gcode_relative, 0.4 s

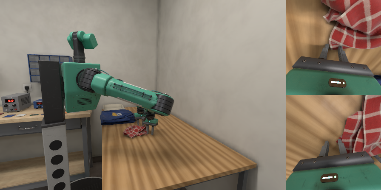R 507 -204 14, -1 1 -100, -50 86 1, 31. L 525 -36 14, 0 1 -100, -96 29 0, 33. Base. Camera -98 -1018 477, 54 83 -15, 84 -55 1

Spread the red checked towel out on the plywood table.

T1 G91 G1 X9.6 Y-15.6 Z-0.2 A0.0 B0.0 C0.0 S30.3
T2 G91 G1 X-0.2 Y0.0 Z-0.1 A0.0 B0.1 C-0.1 S28.3
